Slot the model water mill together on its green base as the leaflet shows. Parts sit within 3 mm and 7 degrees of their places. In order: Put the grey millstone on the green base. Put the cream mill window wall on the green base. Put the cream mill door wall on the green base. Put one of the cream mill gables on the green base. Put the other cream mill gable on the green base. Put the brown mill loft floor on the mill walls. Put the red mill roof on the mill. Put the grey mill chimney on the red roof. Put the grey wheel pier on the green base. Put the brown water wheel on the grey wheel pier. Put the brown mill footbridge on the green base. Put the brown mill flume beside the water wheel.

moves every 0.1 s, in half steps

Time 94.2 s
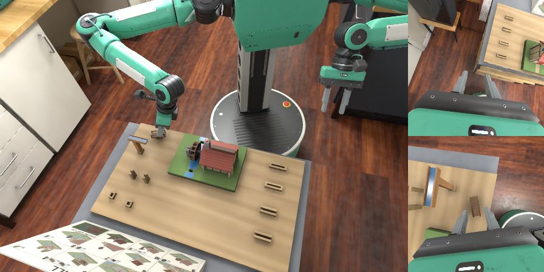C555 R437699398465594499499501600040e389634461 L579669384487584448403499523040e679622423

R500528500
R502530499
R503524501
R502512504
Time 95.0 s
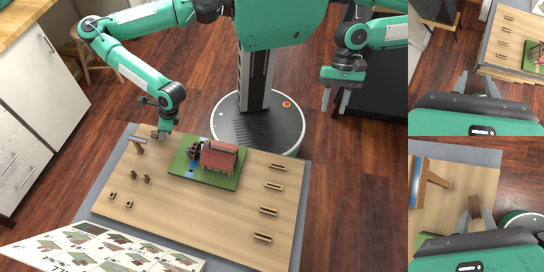C555 R437706397464593499499501600023e389636459 L579669384487584448403499523040e679622423

hold
hold
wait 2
R501482502
R503466501500496500500
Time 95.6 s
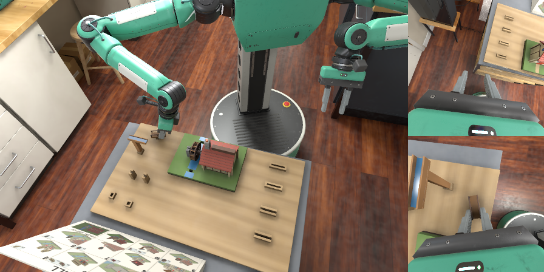C555 R436705397464593498499501600021e389635460 L579669384487584448403499523040e679622423

R510456497500480500500
R517452493500462500500
R522460491500446500500
R526470489500438500500
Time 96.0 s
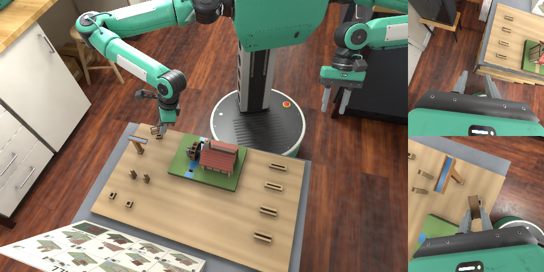C555 R440696396466593489472501596021e389633462 L579669384487584448403499523040e679622423

R528478489500438500500
R530482489500436500500
R530484489498436501500
R529484491498436501500
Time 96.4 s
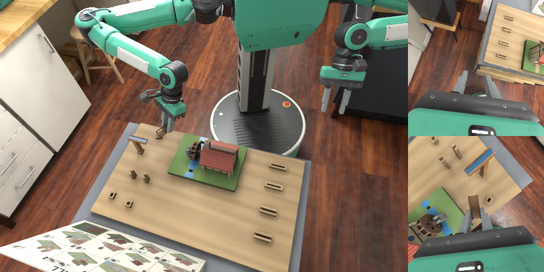C555 R446692393474593474430500571021e388631465 L579669384487584448403499523040e679622423

R530484493500438500500
R532486492500438500500
R532488492500436500500
R532490492500436500500
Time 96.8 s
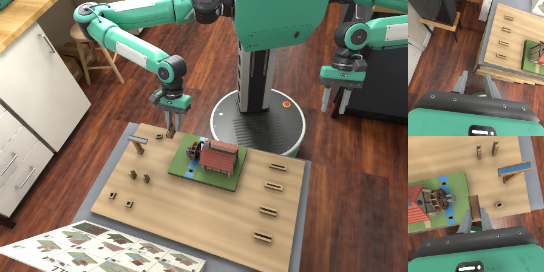C555 R453689391489593465404500529021e387628468 L579669384487584448403499523040e679622423

R530490493499436498500
R530490493499436498500
R531490495500436500500
R532492497500436500500
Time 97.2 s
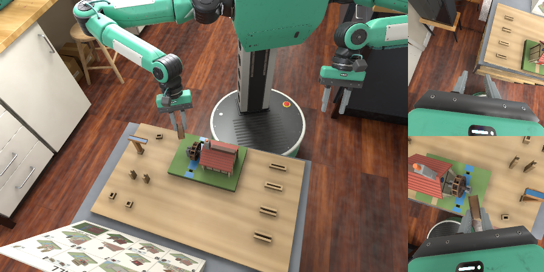C555 R459687389507593464402499480021e387627470 L579669384487584448403499523040e679622423

R532494497500436500500
R532494497500436500500
R530496497500436500500
R529498498500436500500
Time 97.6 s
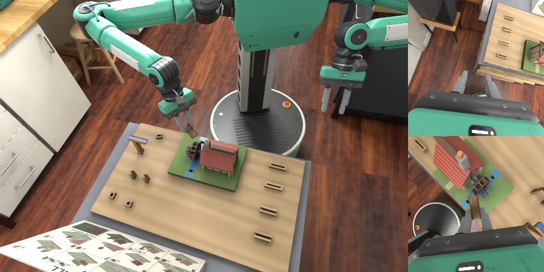C555 R466686388522593472423499436021e387628468 L579669384487584448403499523040e679622423

R530500500500436500500
R530506500500438500500
R522530499500450500500
R516552500500464500500e506518469
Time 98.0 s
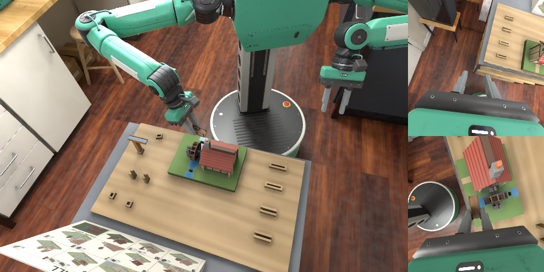C555 R472690387532593485459499409021e389633461 L579669384487584448403499523040e679622423

R510556502500480500500e504512478
R504548503
R502528504
hold
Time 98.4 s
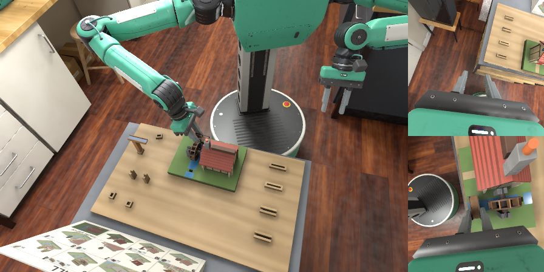C555 R473700387534593488467500406021e389635458 L579669384487584448403499523040e679622423

hold
hold
R500500500
R498504501
R499506503
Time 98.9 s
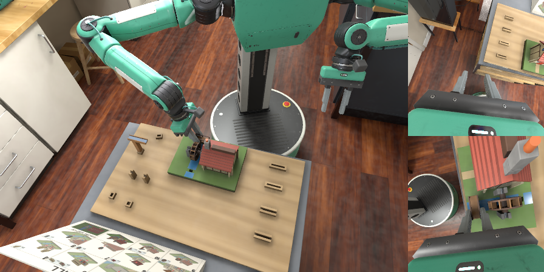C555 R473701387533593488467500406021e389635458 L579669384487584448403499523040e679622423

R501506502
R501508502
R501508502
R501508502
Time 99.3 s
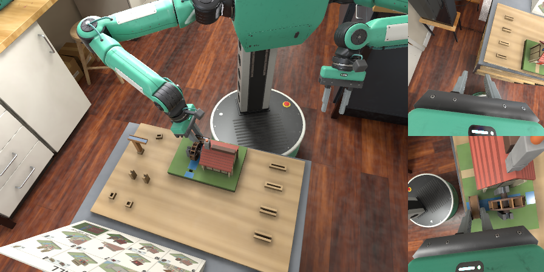C555 R472703387534593488467500406021e389636458 L579669384487584448403499523040e679622423

R501508502
R501504502
hold
hold
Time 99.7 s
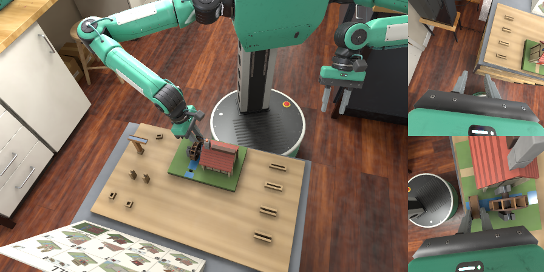C555 R472704387534593488467500406021e390636458 L579669384487584448403499523040e679622423

R501498502498500501510
R501498502498500501508
hold
hold
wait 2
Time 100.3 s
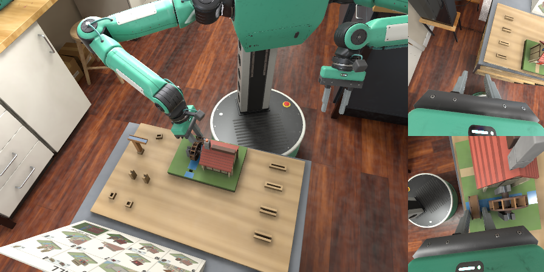C555 R472705387533593487467499406029e390636458 L579669384487584448403499523040e679622423

R501480502
R501460502
R496440500500510500500
R488428499500522500500
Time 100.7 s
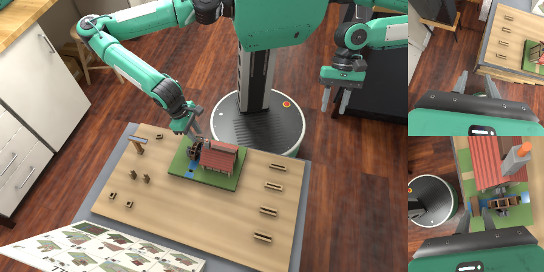C555 R472697387533593486464499407029e389634460 L579669384487584448403499523040e679622423

R478436496500540500500
R467456493500556500503
R464470492500562500500
R462476493500564500500
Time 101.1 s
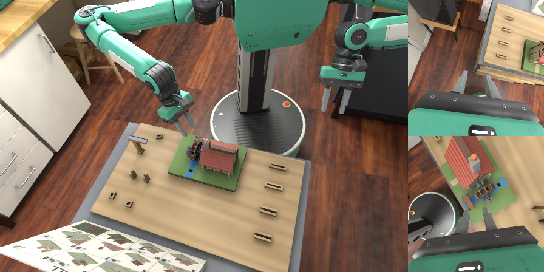C555 R465686385526593475431499427032e388629466 L579669384487584448403499523040e679622423

R462482493500564500500
R460484494500564500500
R460484494500562500500
R460486494500562500504
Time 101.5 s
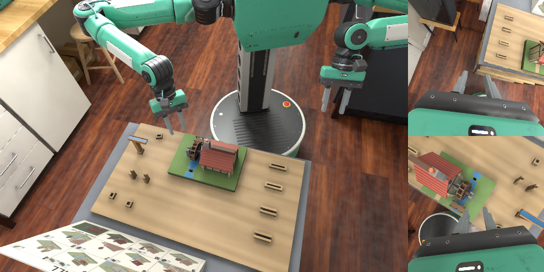C555 R456683383511593466405500468032e387627470 L579669384487584448403499523040e679622423

R461488496500564500500
R460488497498564501500
R460490497499564503500
R461490498501564502500
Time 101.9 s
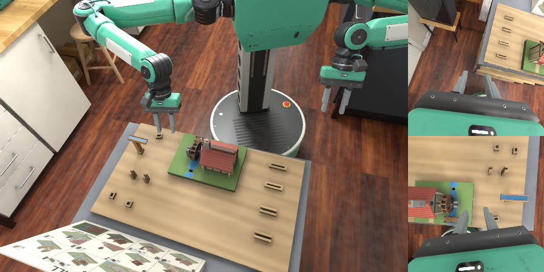C555 R447680382494593464402500517036e387627470 L579669384487584448403499523040e679622423

R461492498500564500500
R460492501500564500500
R462492502500564500500
R462492500500564500500
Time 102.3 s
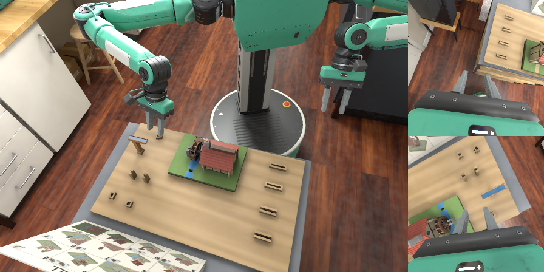C555 R438679382478593472422501562036e388629467 L579669384487584448403499523040e679622423

R462494500501562502500
R462496502501562502500
R463496504498564501500
R465496503498564501500
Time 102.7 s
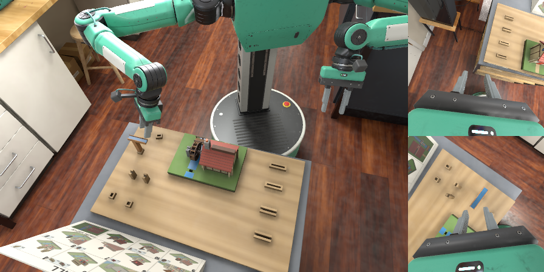C555 R429679382468593485461501592036e388631462 L579669384487584448403499523040e679622423

R465498503500564500500
R465502503501562502500
R466504504501562502500e502504478
R471506504500560500500
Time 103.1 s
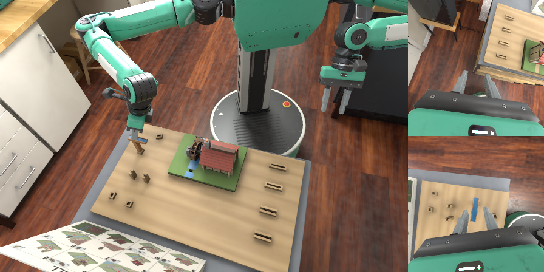C555 R422679382465594500502501600036e389633458 L579669384487584448403499523040e679622423

R477510503500546500500
R486518503500528500500
R494510501500514500500
hold
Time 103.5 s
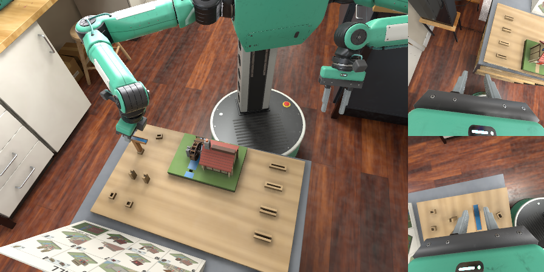C555 R417683382467594511533500594036e390634457 L579669384487584448403499523040e679622423

hold
R502516504
R499532503
R499534503
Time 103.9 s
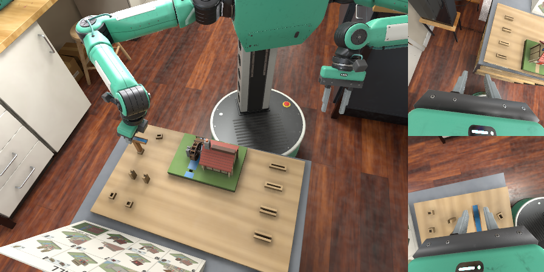C555 R417686382467594511533500594036e390634457 L579669384487584448403499523040e679622423

R501528502
R503516501
hold
R501498502
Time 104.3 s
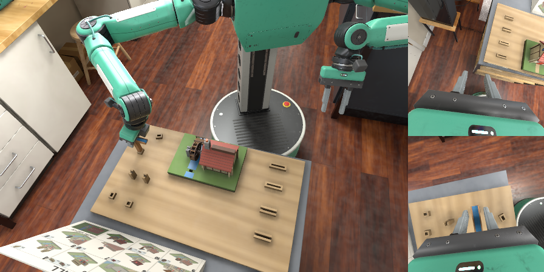C555 R417691382467594511533500594036e390635457 L579669384487584448403499523040e679622423

R501498502501500502464
hold
R501496502
hold
hold
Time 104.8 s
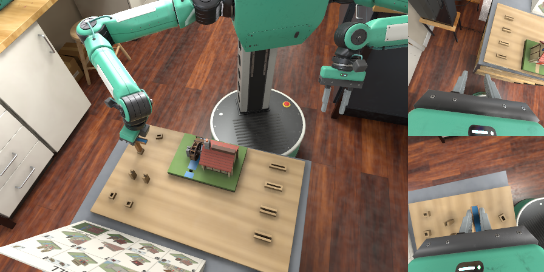C555 R416691382466593512533500594017e390635457 L579669384487584448403499523040e679622423

hold
R502484504
R504470500500498500500
R517460493500486500500
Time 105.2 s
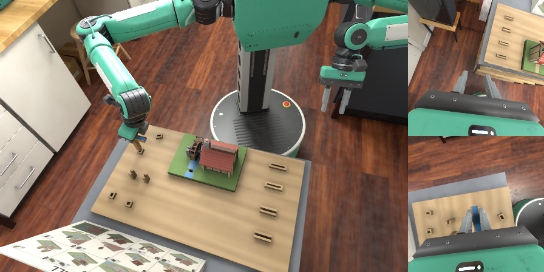C555 R417687382466594511531500595017e390634457 L579669384487584448403499523040e679622423

R531458486500470500500
R547464477498456501500
R557474470498446501500
R563484469500442500500
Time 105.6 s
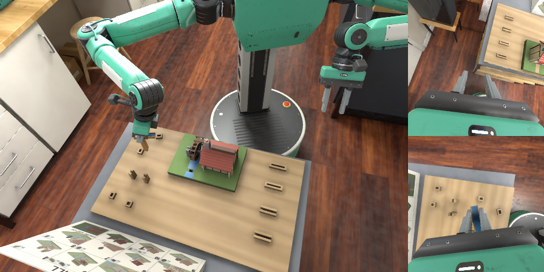C555 R428680376464593498496500600017e391636452 L579669384487584448403499523040e679622423

R563488469500442500500
R563492469500442500500
R565494468499442498500e515508465
R565494468499442498500e513502468
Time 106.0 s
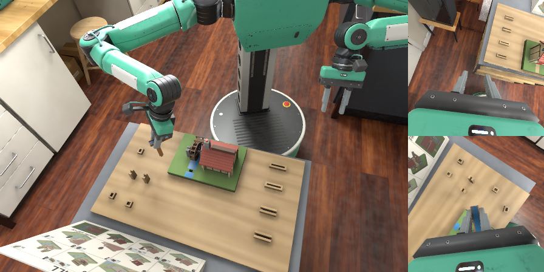C555 R442679368469593483453500588017e394639444 L579669384487584448403499523040e679622422

R565496470497442499500e514506470
R565500470498442501500
R565502470500442500500
R566506472499442498500
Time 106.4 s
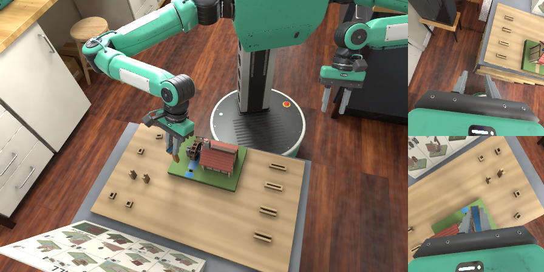C555 R456679361479593471419500558017e397640437 L579669384487584448403499523040e679622423

R563512473499446498500
R547520482500460500500
R530526489500474500500
R513516495499488498500
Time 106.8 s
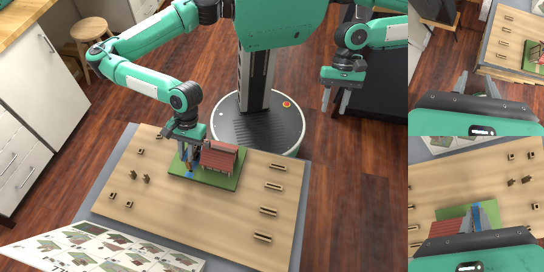C555 R465684357488593466406500534017e400643433 L579669384487584448403499523040e679622422

hold
R502498504500500500500
hold
hold
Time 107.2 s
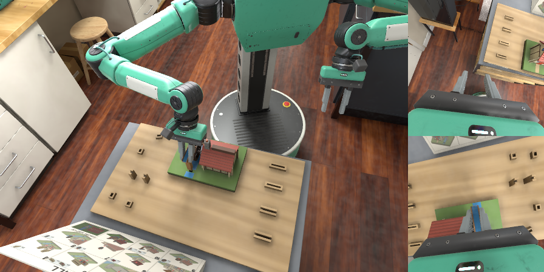C555 R465685357488593466406501534017e400644433 L579669384487584448403499523040e679622423

R501502502498500501500
R501506502
R502508504
R502508504
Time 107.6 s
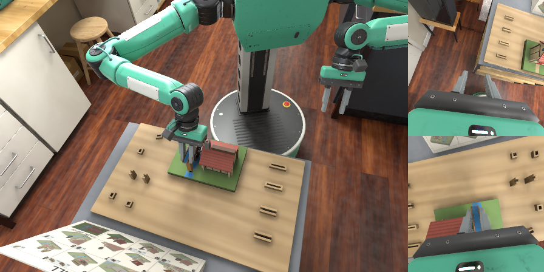C555 R465687357488593465406500534017e400644434 L579669384487584448403499523040e679622423

R501508502
R501506502
R501506502
R501508502
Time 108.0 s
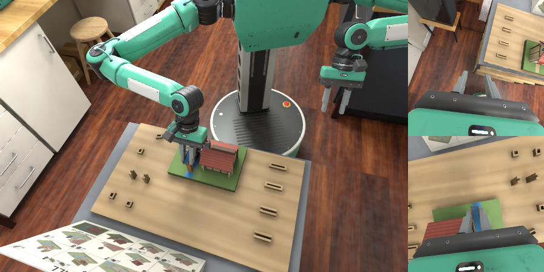C555 R465689357488593466406500534017e400645434 L579669384487584448403499523040e679622423

R501506502
R501502502
hold
hold
R501500502500500500510
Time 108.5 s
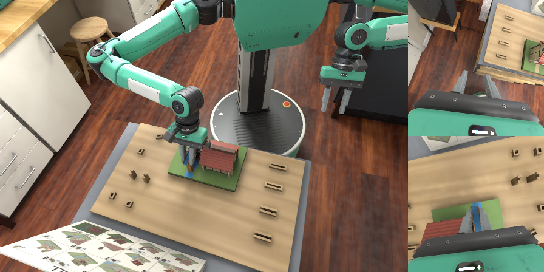C555 R465689357488593465406500534017e400645434 L579669384487584448403499523040e679622423

hold
hold
hold
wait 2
R501482502
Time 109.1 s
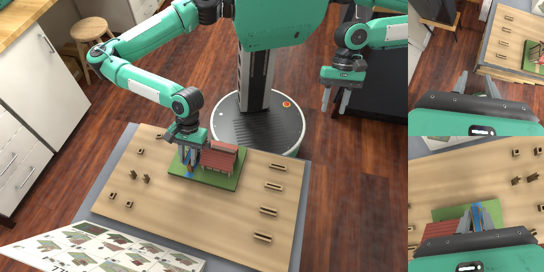C555 R465689357488593466406500534027e400645434 L579669384487584448403499523040e679622423

R501464502
R500444504498498501500
R493428508498498501510
R477420521496498502500
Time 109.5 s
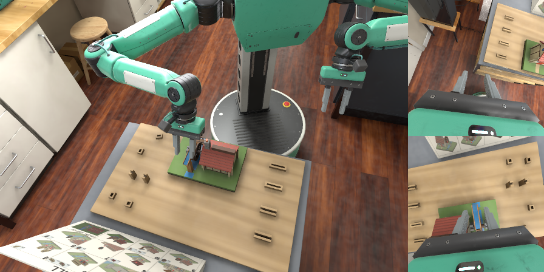C555 R464676358488593464405501533037e399642434 L579669384487584448403499523040e679622423

R458422536493496504511
R446434547490494503500
R437446552490492503511
R432458554490492503500
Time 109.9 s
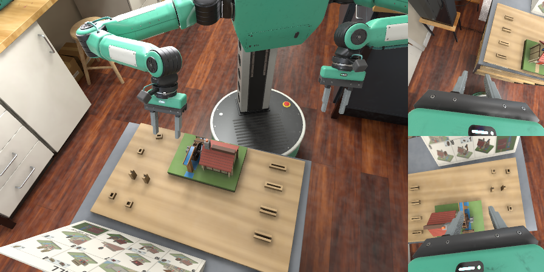C555 R451663368488589457404500528059e392634450 L579669384487584448403499523040e679622423

R436468554488492504510
R449484545490494503500
R466498529494496501500
R483502516
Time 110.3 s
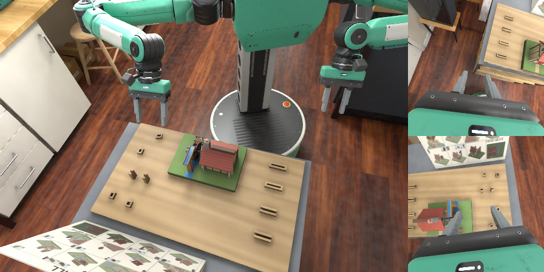C555 R441660377488586451403500524069e387626472 L579669384487584448403499523040e679622423

hold
hold
hold
hold
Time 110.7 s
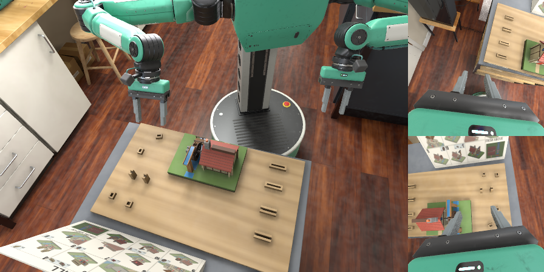C555 R440660377488586451403500524069e387626473 L579669384487584448403499523040e679622423

hold
hold
hold
hold
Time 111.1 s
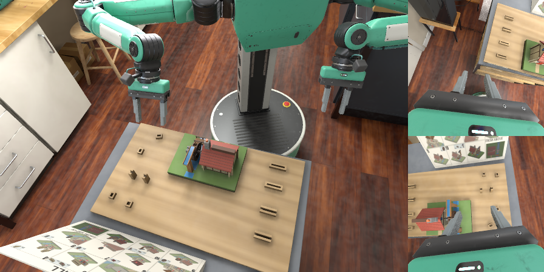C555 R440660377488586451403500524069e387626473 L579669384487584448403499523040e679622423

hold
hold
hold
hold
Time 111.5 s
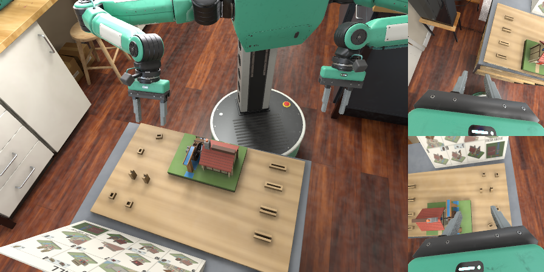C555 R440660377488586451403500524069e387626473 L579669384487584448403499523040e679622423

done
